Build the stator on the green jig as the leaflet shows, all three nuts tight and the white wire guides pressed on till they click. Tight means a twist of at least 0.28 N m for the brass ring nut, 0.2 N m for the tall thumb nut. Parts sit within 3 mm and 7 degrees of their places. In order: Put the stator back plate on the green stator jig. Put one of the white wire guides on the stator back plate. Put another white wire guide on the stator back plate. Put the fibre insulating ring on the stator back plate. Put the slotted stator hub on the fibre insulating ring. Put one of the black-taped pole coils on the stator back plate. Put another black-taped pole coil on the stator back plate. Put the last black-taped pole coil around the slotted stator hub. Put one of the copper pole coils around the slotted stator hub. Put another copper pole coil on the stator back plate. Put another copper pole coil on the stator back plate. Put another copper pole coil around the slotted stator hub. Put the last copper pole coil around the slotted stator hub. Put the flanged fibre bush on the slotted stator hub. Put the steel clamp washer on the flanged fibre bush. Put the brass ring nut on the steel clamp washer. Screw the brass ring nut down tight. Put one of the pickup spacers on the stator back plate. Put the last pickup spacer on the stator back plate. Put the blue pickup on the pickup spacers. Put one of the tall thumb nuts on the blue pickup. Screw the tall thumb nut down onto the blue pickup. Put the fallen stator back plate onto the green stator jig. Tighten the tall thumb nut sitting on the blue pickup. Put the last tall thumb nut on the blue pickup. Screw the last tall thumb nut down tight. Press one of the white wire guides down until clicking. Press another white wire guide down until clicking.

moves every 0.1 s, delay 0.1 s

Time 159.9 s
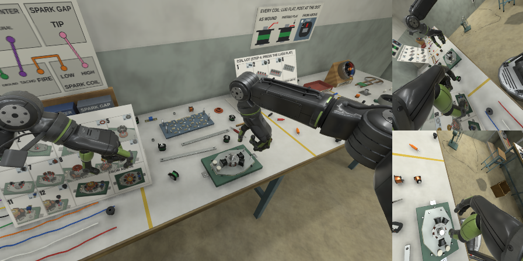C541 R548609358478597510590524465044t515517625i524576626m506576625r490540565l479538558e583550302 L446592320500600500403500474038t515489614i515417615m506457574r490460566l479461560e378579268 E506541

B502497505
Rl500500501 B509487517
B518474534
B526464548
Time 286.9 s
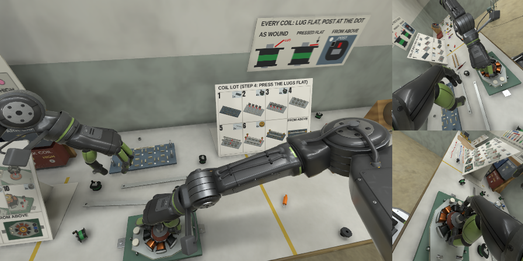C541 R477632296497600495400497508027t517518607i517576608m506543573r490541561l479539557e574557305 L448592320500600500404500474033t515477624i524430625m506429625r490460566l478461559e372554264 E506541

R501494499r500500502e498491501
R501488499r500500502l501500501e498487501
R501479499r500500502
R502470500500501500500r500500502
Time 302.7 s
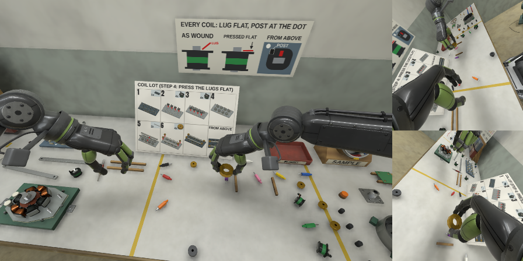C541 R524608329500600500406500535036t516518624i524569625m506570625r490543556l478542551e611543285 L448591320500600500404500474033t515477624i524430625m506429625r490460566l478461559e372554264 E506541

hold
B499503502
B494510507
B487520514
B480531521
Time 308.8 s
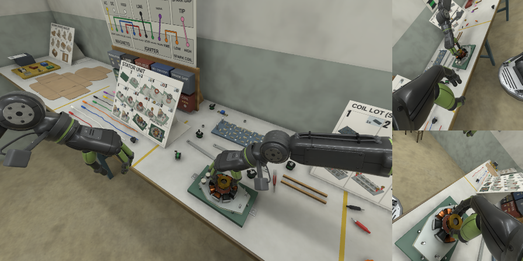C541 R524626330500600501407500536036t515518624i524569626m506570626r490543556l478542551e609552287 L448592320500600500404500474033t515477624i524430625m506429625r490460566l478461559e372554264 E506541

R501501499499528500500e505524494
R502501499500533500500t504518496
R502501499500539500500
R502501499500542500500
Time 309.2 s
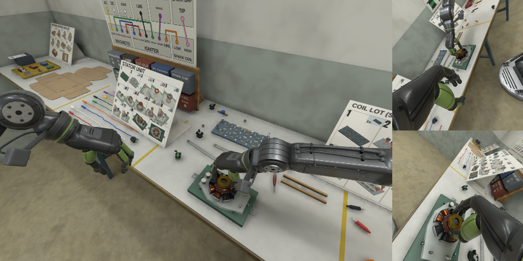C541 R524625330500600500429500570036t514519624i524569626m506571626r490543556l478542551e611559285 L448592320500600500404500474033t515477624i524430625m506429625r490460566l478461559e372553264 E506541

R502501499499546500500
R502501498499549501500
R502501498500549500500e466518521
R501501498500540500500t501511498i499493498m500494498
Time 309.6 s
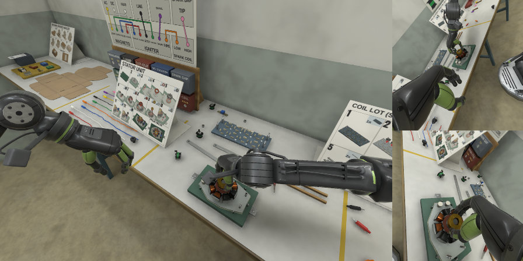C541 R525625331499600500489500599036t515519624i524569626m506571626r490543556l478542551e603568290 L448592320500600500404500474033t515477624i524430625m506429625r490460566l478461559e372553264 E506541

R501500497t500502500i500499500m500499500
R501499497499494499500t500498500i500502500m500502500
R501499498499469499500t501496500i500504500m500503500e524487488
R500499498500452499500t500493500i499510500m500508500r500499501l500499501
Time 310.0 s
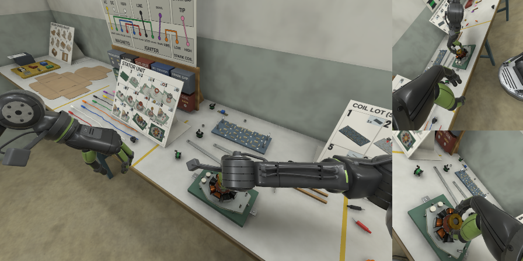C541 R525625330500600500518500598039t515518624i524571626m506572626r490543556l478542551e597570294 L448592320500600500404500474033t515477624i524430625m506429625r490460566l478461559e372553264 E506541

R500498498501446500500t500496500i499509499r500499504l500500503e534481478
R500498498501449500500t500499500i500505499l500499504e525475484
R500497499501457501500t500502500m500501499r500499507l501497504
R500498500501464501500i500499500r500499505l501498504
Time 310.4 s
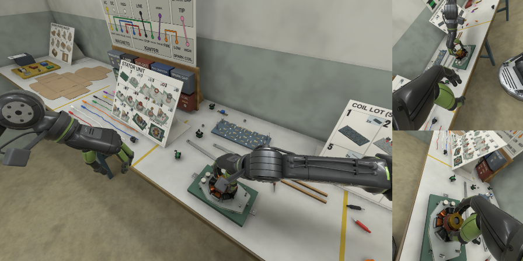C541 R524625330501600499446501584052t515513624i523580625m506580626r490542559l478541554e609561286 L448591320500600500404500474033t515477624i524430625m506429625r490460566l478461559e371553264 E506541

R501498500500467501500r500499504l501499504
R501498500500469500500r500500502l500500502
R501498500501470500500l500500501
R501499500501469500500r500500501l500500501e496513503
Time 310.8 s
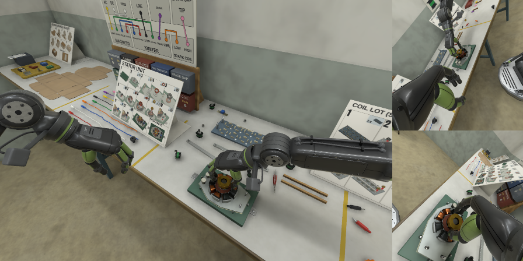C541 R524625330501600499411501546050t515514624i524579625m506580625r490540565l479539559e610555286 L448591320500600500404500474033t515477624i524430625m506429625r490460566l478461559e372553264 E506541

R501499499500465500500e492530504
R501500498500458500500e483535509
R501500498500453500500
R500500498501450500500
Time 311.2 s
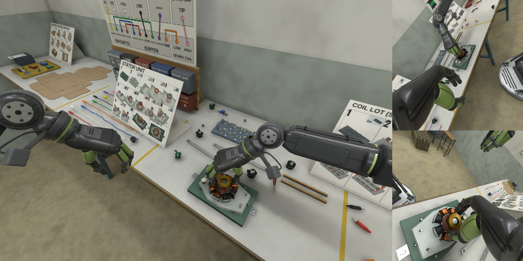C541 R524625330500600500400500492050t515514624i523579625m506580625r490540566l478539560e606565289 L448591320500600500404500474033t515477624i524430625m506429625r490460566l478461559e372553264 E506541

R500500498501447499500
R500500497501446499500e455498525
R501499498501445499500t500505500i500495500m500496500
R502500498501445499500e454492519
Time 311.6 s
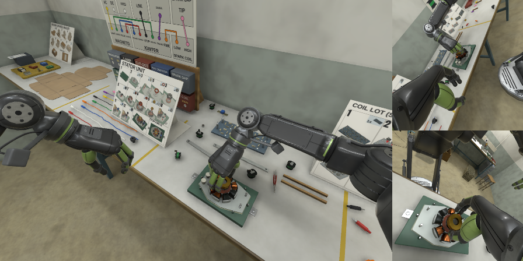C541 R524625329499600500435499424050t515514624i523579625m506580625r490540566l478539560e590568298 L448592320500600500404500474033t515477624i524430625m506429625r490460566l478461559e372553264 E506541

R502500499501456498500t500499500i500495500m500496500
R501499499t500499500i500496500m500496500
R501499499500506499500i500496500m500496500
R502499500500531499500i500496500m500496500
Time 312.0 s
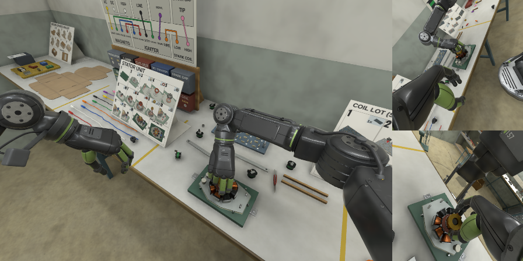C541 R525625329499600500489499401044t515514624i523573625m506575625r490540566l478539560e576566303 L448592319500600500404500474033t515477624i524430625m506429625r490460566l478461559e372553264 E506541

R502499500500547500500i500496500m500496500e537502487
R502499500500553500500i500496500m500496500
R501498500500554500500i500501500m500496500
R500498501501555501500t500506500i500498500m500498500
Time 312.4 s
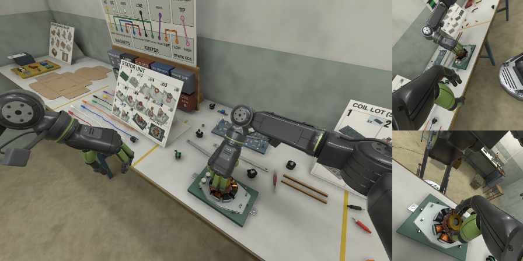C541 R525625329500600499434500425041t515514624i524569625m506571625r490540566l478539560e590567298 L448591320500600500403500474033t515477624i524430625m506429625r490460566l478461559e372553264 E506541

R501498502501553501500t501513499i499495499m500496499r500500497l501501498e539496475
R502499501500547501500t501518497i499492498m500493497e530489480
R501499501500543501500i499491498m500491497r500500497l501500497e523482485
R501499500501540501500t501517497i499489498m500488497r500500497l501500497
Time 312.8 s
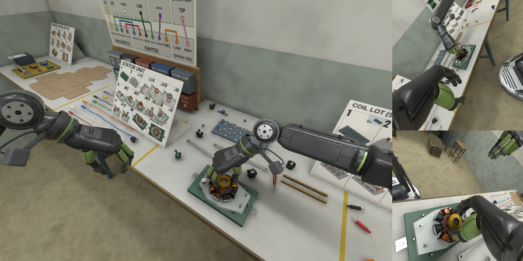C541 R524625330501600499400501493037t515518624i524569625m506571626r490540564l479540558e606566288 L448591320500600500404500474033t515477624i524430625m506429625r490460566l478461559e372553264 E506541

R501498499501537501500t501516497m500489497r500500497
R501499499500534501500r500500497l500500498e508502492
R502499499500535500500t503517497r500500497l500500498
R502499499500536500500l500500498
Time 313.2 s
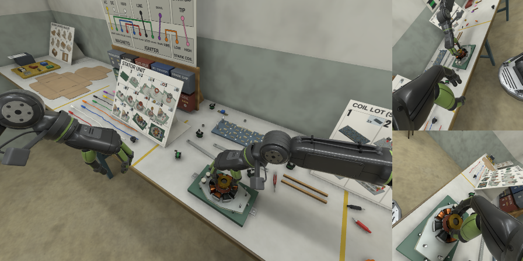C541 R524625330500600499413500549036t514518624i525568626m506570626r490540560l479539555e612562284 L448591320500600500404500474033t515477624i524430625m506429625r490460566l478461559e372553264 E506541

R502499499500537500500r500501498l500501498
R502499498500542500500r500501498l500501498
R502500498500549500500
R502500498499553500500e467519521
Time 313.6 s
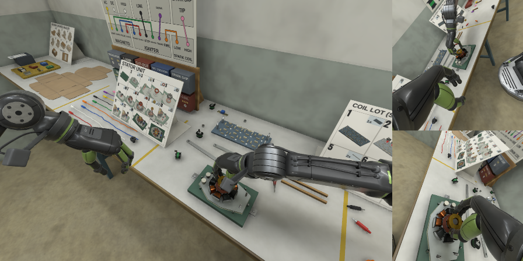C541 R525625330500600500455500589036t515519624i525569626m506570626r490541558l479540552e609568285 L448592320500600500404500474033t515477624i524430625m506429625r490460566l478461559e372553264 E506541

R502500498499554500500t503515497r500501499l500501499
R501500497500536499500t501507499i499495499m500495499r500501500
R500500497500511499500t499500500i500501500m500501500r500500501l500500501
R501500498500483499500t500498500i500503500m500503500r500499501l500499501
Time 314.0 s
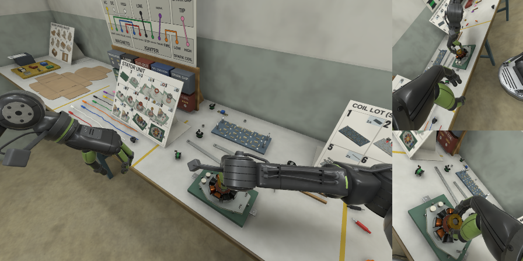C541 R525625330499600500523500597036t515518624i525569626m506570626r490542556l478541551e596576293 L448592320500600500404500474033t515477624i524430625m506429625r490460566l478461559e372553264 E506541

R501499498500460499500t500496500i500504500m500504500e530484485
R500499498500449499500t500492499i499511499m500509499r500500502l500500502
R500499498500445499500t500495500i499509499m500507499r500498503l500500502e530476482
R500498499501450500500t500501500i499505499m500504499r500499506l501499505e521472488
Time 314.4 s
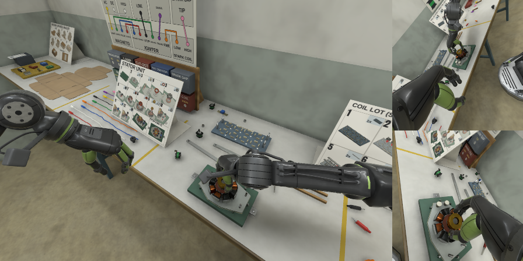C541 R525625330500600499475501597047t515513624i525575626m506576626r491541558l478540552e606570288 L448591320500600500404500474033t515477624i524430625m506429625r490460566l478461559e372553264 E506541

R500498500501458501500l500500503
R501499499501462500500i500499500m500499500l500500503
R501499499501465500500r500500502
R501498500500467500500r499500502l501499503
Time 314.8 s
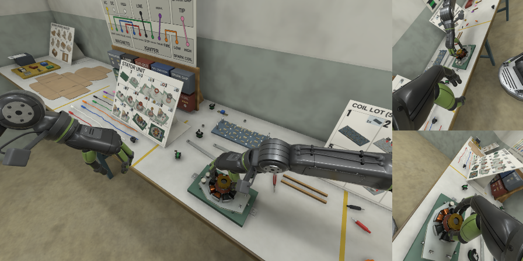C541 R524625330501600500420501560051t515514624i524580625m506580625r491540564l478540557e611561284 L448592320500600500404500474033t515477624i524430625m506429625r490460566l478461559e372553264 E506541

R501498500500467500500
R500499499500463500500e489524506
R500500498500458500500
R501501498500454500500
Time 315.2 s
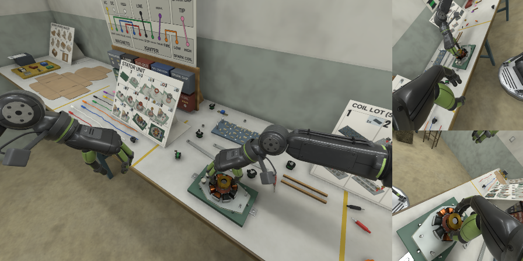C541 R524625330501600500401501511050t515514624i524580625m506579625r490540566l479539560e608564287 L448592320500600500404500474033t515477624i524430625m506429625r490460566l478461559e372553264 E506541

R501499499501450500500
R500500498501447500500
R500500497501445499500
R501499498500452499500e458491522
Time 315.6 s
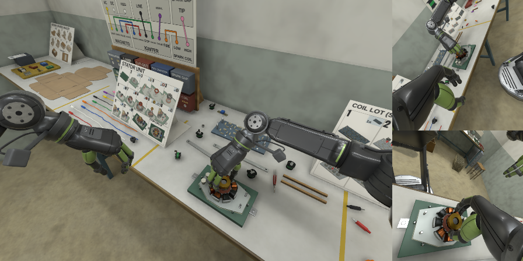C541 R524625330499600500420500441050t515514624i524580625m506579625r490540566l479539560e595569295 L448592320500600500404500474033t515477624i524430625m506429625r490460566l478461559e372553264 E506541

R501498499500473499500
hold
hold
hold
